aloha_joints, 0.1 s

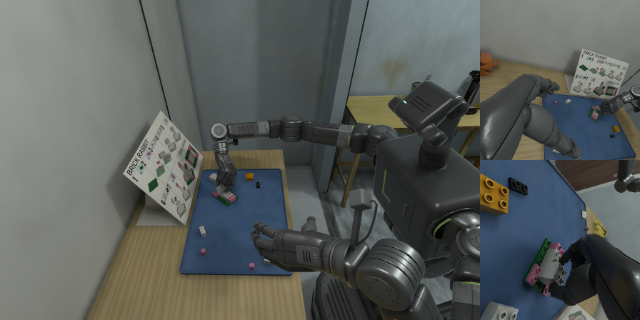R joints 94 37 -74 43 124 -92 -133, 647 -263 48, 41 32 -85, -63 77 -2, 18, tips 13 24 124, 15 69 125, 7 45 63, -10 43 56, -22 42 51. L joints 87 54 -28 109 93 -77 75, 501 166 336, 0 -84 -54, -100 -3 4, 96, tips 15 12 123, 21 -106 124, 4 -106 125, -13 -107 122, -28 -104 102. Torso joints 164. Camera 597 504 789, -3 -78 -62, -99 8 -6
[1.511, 0.934, -0.495, 1.897, 1.616, -1.341, 1.316, 1.00, 0.015, 0.012, 0.123, 0.021, -0.106, 0.124, 0.004, -0.106, 0.125, -0.013, -0.107, 0.122, -0.028, -0.104, 0.102, 1.648, 0.642, -1.288, 0.749, 2.157, -1.610, -2.313, 0.19, 0.013, 0.024, 0.124, 0.015, 0.069, 0.125, 0.007, 0.045, 0.063, -0.010, 0.043, 0.056, -0.022, 0.042, 0.051, 0.164]

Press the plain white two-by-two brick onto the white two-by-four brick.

[1.510, 0.936, -0.494, 1.899, 1.617, -1.341, 1.317, 1.00, 0.015, 0.012, 0.123, 0.021, -0.106, 0.124, 0.004, -0.106, 0.125, -0.013, -0.107, 0.122, -0.028, -0.104, 0.102, 1.657, 0.643, -1.285, 0.753, 2.155, -1.617, -2.305, 0.23, 0.013, 0.019, 0.124, 0.015, 0.074, 0.125, 0.007, 0.044, 0.065, -0.011, 0.042, 0.056, -0.021, 0.041, 0.052, 0.165]
